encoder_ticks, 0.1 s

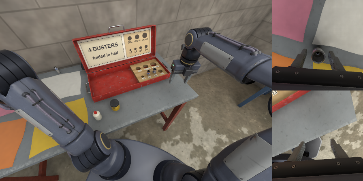R joints -24 28 3 78 -19 84 12, 473 -79 181, 0 0 -100, 34 -94 0, 69. L joints 45 17 -46 88 30 48 -54, 169 700 46, 21 23 -95, 74 -67 0, 59. Torso joints 384. Base. Camera 44 23 591, 59 18 -79, 29 -96 0
1772,2370,2087,2932,1828,3003,2180,69,2561,2240,1529,3052,2391,2595,1430,59,384,0,0,2048

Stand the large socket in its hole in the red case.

1772,2370,2087,2932,1828,3003,2180,69,2561,2240,1530,3054,2391,2592,1430,59,384,0,0,2048
